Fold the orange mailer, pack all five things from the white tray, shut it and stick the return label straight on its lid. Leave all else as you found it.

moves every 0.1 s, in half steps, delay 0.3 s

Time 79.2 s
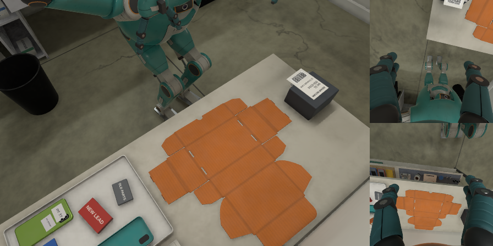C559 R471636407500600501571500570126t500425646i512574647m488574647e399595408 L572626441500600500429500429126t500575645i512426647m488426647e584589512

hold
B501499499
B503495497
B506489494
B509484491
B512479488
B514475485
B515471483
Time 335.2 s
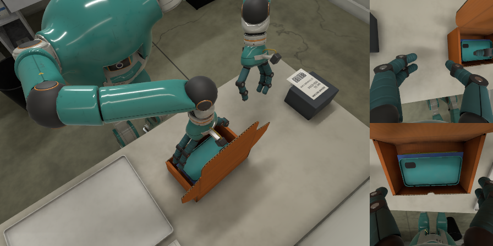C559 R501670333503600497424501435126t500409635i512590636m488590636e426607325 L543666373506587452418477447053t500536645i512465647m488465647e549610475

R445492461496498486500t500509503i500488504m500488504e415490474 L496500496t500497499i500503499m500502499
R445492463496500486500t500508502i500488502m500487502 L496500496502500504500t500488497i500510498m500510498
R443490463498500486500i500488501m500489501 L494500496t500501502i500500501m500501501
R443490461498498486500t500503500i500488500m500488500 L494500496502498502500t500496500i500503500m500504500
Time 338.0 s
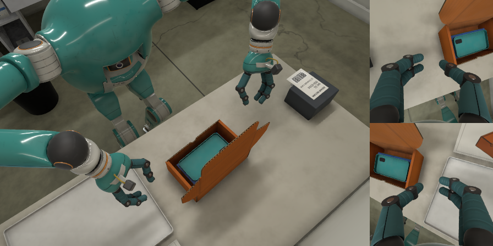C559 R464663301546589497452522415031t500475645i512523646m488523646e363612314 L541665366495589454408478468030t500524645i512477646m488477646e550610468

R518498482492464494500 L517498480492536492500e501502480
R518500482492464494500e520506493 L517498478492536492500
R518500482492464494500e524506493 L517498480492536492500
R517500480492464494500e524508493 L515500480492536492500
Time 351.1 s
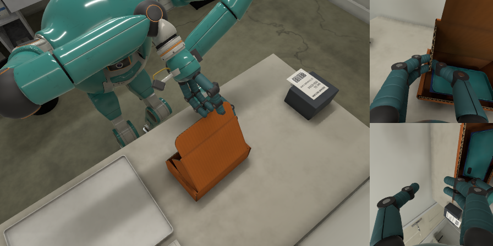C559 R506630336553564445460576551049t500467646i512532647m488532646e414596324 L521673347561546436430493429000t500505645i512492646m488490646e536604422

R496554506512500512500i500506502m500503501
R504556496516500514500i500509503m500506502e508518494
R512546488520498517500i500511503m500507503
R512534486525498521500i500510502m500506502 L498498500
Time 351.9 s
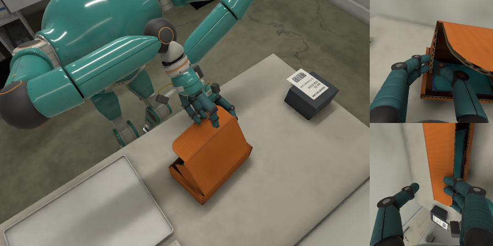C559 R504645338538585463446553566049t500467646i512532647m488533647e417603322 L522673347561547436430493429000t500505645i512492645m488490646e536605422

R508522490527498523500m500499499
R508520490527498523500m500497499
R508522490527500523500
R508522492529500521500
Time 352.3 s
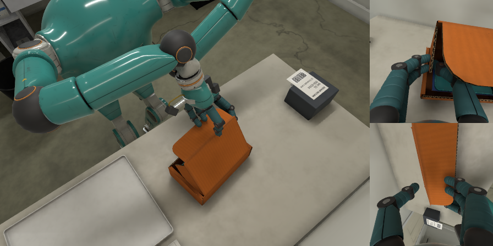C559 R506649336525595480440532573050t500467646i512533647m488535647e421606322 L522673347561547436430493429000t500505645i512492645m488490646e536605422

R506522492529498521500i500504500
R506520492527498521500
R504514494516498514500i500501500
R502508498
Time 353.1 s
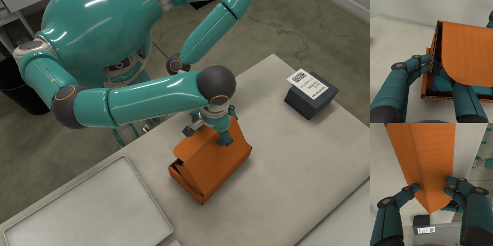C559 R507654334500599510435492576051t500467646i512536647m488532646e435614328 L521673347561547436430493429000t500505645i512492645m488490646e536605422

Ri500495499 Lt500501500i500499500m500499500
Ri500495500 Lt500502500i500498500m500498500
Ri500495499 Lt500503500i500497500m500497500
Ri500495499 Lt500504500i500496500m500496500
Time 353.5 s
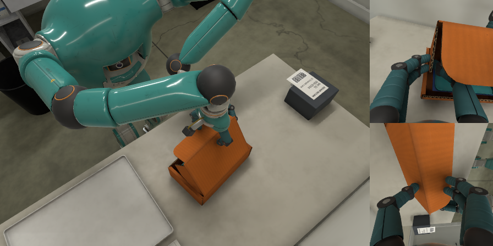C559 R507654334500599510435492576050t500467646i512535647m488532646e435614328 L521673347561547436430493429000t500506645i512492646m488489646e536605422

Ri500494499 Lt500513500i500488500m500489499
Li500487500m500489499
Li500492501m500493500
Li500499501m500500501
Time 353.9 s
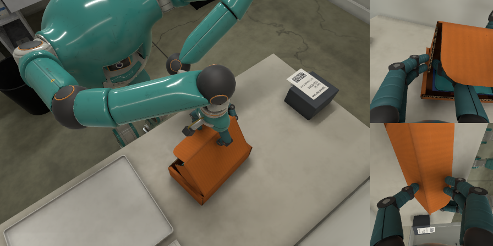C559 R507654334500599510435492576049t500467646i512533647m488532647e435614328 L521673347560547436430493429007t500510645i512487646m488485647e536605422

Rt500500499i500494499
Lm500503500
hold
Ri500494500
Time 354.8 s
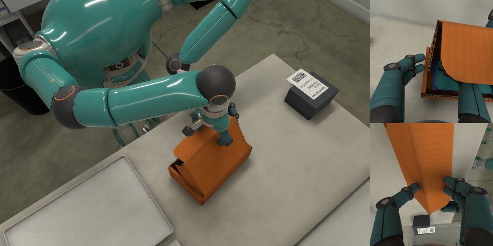C559 R507654334500599510435492576049t500467645i512532647m488532647e435614328 L519673349560548436430493429024t500521645i512480647m488480647e536604422

L517482536517512526500e541484605
L527478529517512528500e543500617
L531476523517512528500e537512615
L533480519517514528500e527514605
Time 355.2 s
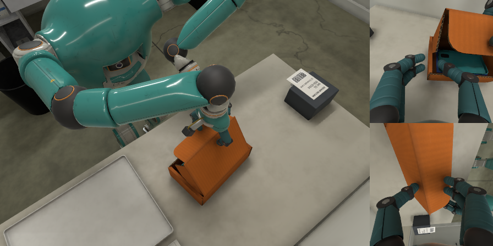C559 R507654334500599510435492576049t500466646i512532647m488532647e435614328 L516672358552558437427491432024t500521645i512480647m488480647e538601429

L534480515517514528500e518516590
Rt500501499i500496499 L536480513517514526500e514520572
L536482511517514526500e509520556
Ri500496500 L536482509517514526500e503512538
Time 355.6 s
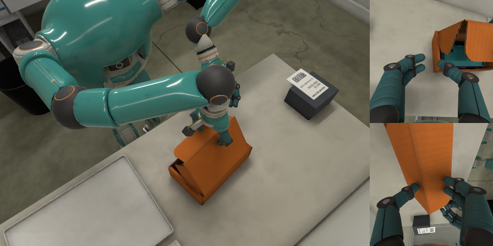C559 R507654334500599510435493576048t500466646i512531647m488532647e435614328 L522667363532574441423484438024t500521645i512480647m488480647e546602453

Ri500496500 L536482507517514528500
L536482507517514528500
L536484507517514526500
Ri500497500 L532486507517512524500
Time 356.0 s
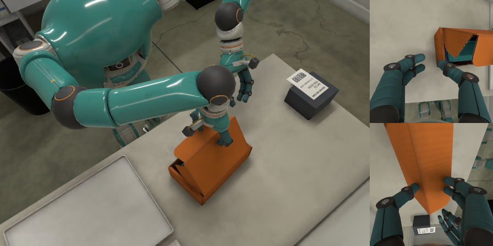C559 R507654334500599510435493576048t500467645i512531646m488532647e435614328 L531663366508586450421475444024t500521645i512480647m488480647e548606467

L520492503510508516500
L506498500
Rt500500501
hold
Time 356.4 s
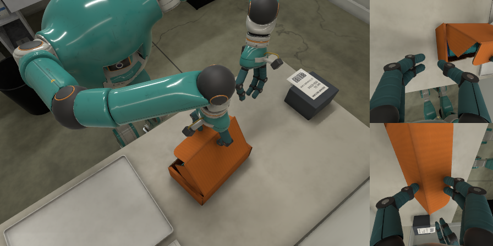C559 R507654334500599510435493576048t500467645i512531647m488532647e435614328 L537660368490591459422468447024t500521645i512480647m488480647e549607467

R502504500498500496500t500504501i500494500m500495500 L500500500
R502506498488500488500t500501500m500494500
R502508498477500481500
R502508498473500475500t500499500m500495500
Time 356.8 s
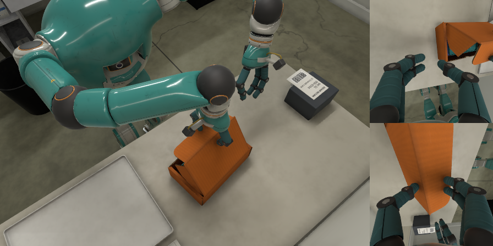C559 R507654334500600510435493576048t500467646i512531647m488532647e435614328 L537660368489591460422467447024t500521645i512480647m488480647e549608466

R502510498473500473500t500505499i500497499m500497499
R502512498473500473500t500508499i500496499m500496499
R500512500473500475500e464488483
R494516506475500477500i500497499m500497499e468486487
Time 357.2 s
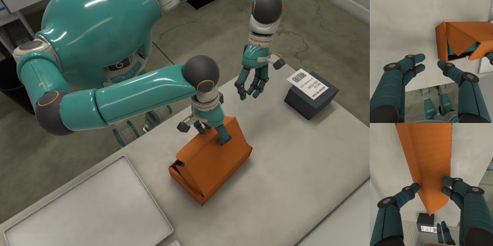C559 R508656334515599494436514575043t500468646i512528647m488527647e428613324 L537660368489591460422467447024t500521645i512480647m488480647e549608466

R488520512477500481500
R486522516480500483500t500506498i500496499m500496499
R486524516481500480500
R488524516481500480500i500497500
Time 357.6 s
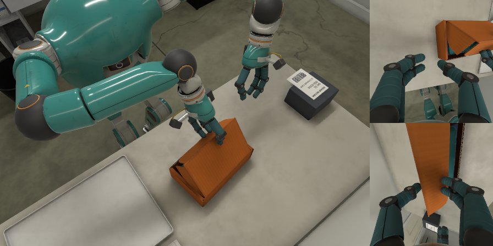C559 R507658334532591476441540570038t500472645i512527646m488526646e420610320 L537660368489591460422467447024t500521645i512480647m488480647e549607466

R488522514482500482500
R494514510
R498506504496500498500
hold
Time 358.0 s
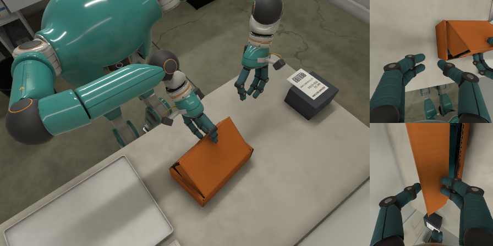C559 R504664337546580462449559562036t500473645i512526646m488525646e416611318 L537660368489591460422467447024t500521645i512480647m488480647e549607466

hold
R496516506490500490500
R490530510479500481500
R488538512475498477500
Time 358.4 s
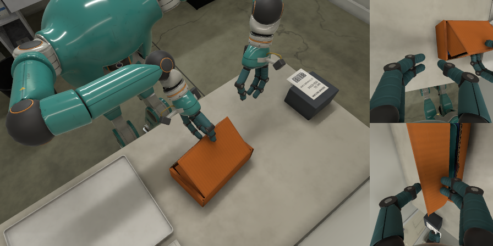C559 R504664338546579460449561561036t500473645i512526646m488525646e416611318 L537660368489591460422467447024t500521645i512480647m488480647e549607466

R490534512477500477500
R494522508486500484500e514512504
Re506498504
hold
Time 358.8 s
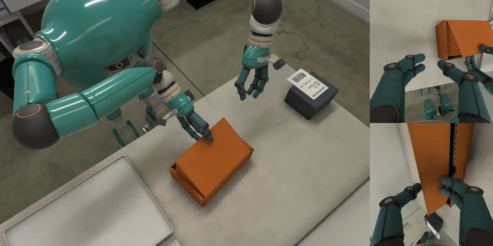C559 R502670339557566450458575551035t500473645i512526646m488524646e417614317 L537660368489591460422467447024t500521645i512480647m488480647e549607466

hold
R498502500508498512500t500504500
R494500502519498522500t500501500i500499500m500500501
R492500504525496525500t500497500i500503500m500505500
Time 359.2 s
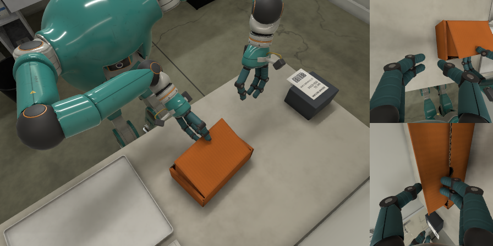C559 R502672340559561448462579548034t500474645i512526646m488524646e419615318 L537660368489591460422467447024t500521645i512480647m488480647e549607466

R490502504525496527500t500494501i500507501m500508501
R492500502525496527500t500495500m500508500
R492502502525496527500t500497500
R494506502525498527500i500502500
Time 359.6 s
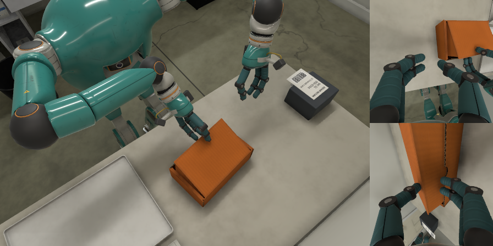C559 R500672341550576458450565557039t500470645i512526646m488526646e416614317 L537660368489591460422467447024t500521645i512480647m488480647e549607466

R496508500525498527500
R498510498525498525500t500502500
R498512498527500525500e514510504
R500514496527500525500t500503500
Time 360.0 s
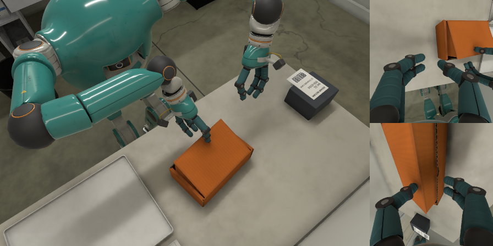C559 R499672342534591474437542566051t500464646i512532647m488532646e416613317 L537660368489591460422467447024t500521645i512480647m488480647e549607466

R500514496525498525500
R500516496527498525500
R500518496525500525500
R500514496514500516500t500502500
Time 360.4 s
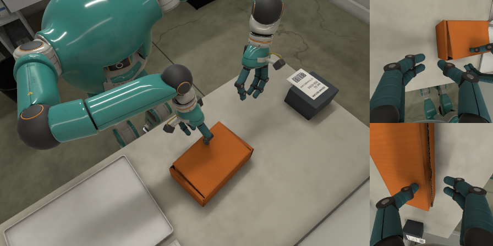C559 R498674343516598493431516571049t500466645i512532647m488532646e419615318 L537660368489591460422467447024t500521645i512480647m488480647e549608466

R500510498
R500506500500500502500
R498506500
hold
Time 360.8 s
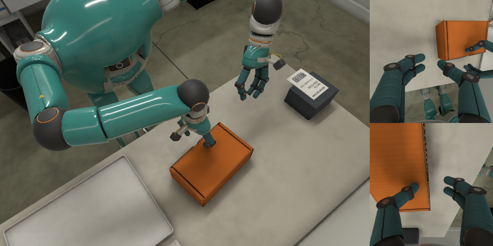C559 R498676342503600507430497571049t500467645i512532647m488532646e424620319 L537660368489591460422467447024t500521645i512480647m488480647e549608466

Rt500502500
R500496498t500505500i500495500m500496500 L502500502498498502500t500502500i500498500m500498500
R500462496500494500500t500511500m500490500 L512504516492490506500
R502428494500488498500t500505500i500494500 L525508531486482510500
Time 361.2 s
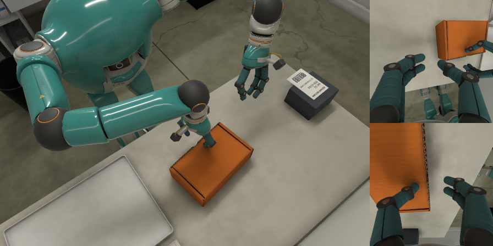C559 R498677343503600507430497571049t500467645i512532647m488532646e424620319 L537660368489591460422467447024t500521645i512480647m488480647e549608466

R502430490498478498500t500505500i500494500m500496500 L531510541482478512500
R502452486496468496500t500503500i500494500m500497500 L531510541482478514500
R502468482496466496500t500507499i500496499m500497500 L529510537482478514500
R501474480496466496500t500501500i500498500m500498500 L529510537482478514500
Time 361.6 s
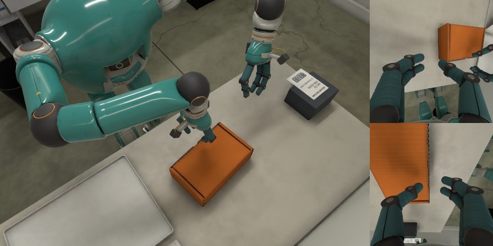C559 R498665341503600507423498564034t500474646i512526647m488524646e424616320 L541661373489586450430457442027t500523646i512478647m488478647e549612477

R502476482498464496500 L529510539482478514500
R502476484498464496500 L529510539484478514500
R502478482496464496500t500499500 L531508537484478512500
R502478482496464496500 L531510537482478512500
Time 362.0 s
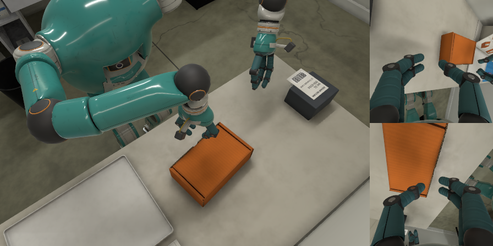C559 R499659337504600506409501541027t500478645i512522647m488522646e424614321 L548663381489577437446442438027t500523646i512478647m488478647e546617492

R502476484496466496500 L529510537482478514500
R502476484496466496500 L529510539482478514500
R502476482498464496500 L529510537482478514500e471526549
R502476482498464496500 L529510537482478512500e469524547
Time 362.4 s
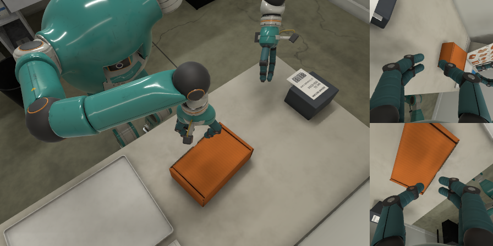C559 R499654334505600505402504519028t500477645i512522647m488522646e423613321 L554665388493569428461431439027t500523646i512478647m488478647e542621502

R502478484496464496500 L529510537482478512500e469520541
R502478484496464496500 L529512539484478514500e469520539
R502476482498464496500 L529508537482478514500
R502476482498466496500 L529510537482478512500
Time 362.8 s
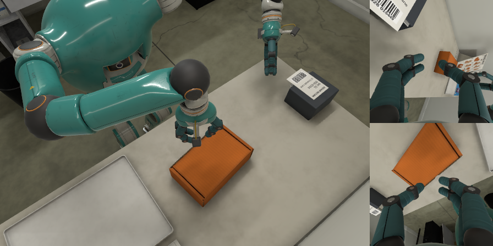C559 R499649330507600505401507492028t500477645i512522647m488522646e423612321 L560667396499558419479420444027t500523646i512478647m488478647e535625512

R502478484496466496500 L529512537482478512500
R502476484496464496500 L527510535482478514500
R502476484498464496500 L527510535482476514500
R502476482498464496500 L529510537482476514500
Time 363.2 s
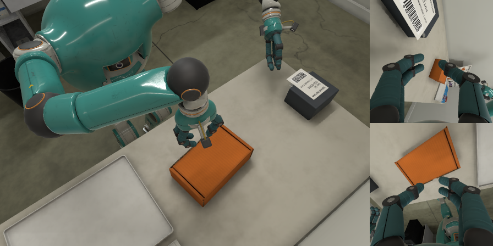C559 R500644327509599505407510465028t500477645i512522647m488522646e424611322 L567669404508547412496412452027t500523646i512478647m488478647e528630520

R502478482496464496500 L529508537482478514500
R502478484496468496500 L527508535484480512500e476520515
R502486490498480496500 L517506522490488506500
R500496496
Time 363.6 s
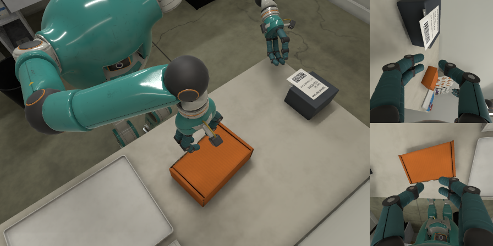C559 R500638323510599506420512441028t500477645i512522647m488522646e425609323 L573670412519537409514407466027t500523646i512478647m488478647e522636526

hold
hold
hold
hold
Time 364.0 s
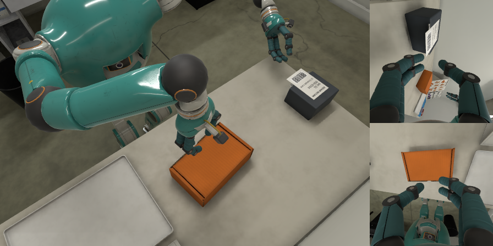C559 R500636321511599506428512431028t500477645i512522647m488522646e425608324 L576671416524532408520406473027t500523646i512478647m488478647e518640529

hold
L498498500
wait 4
Le502478500
Le506466496
Le504468498
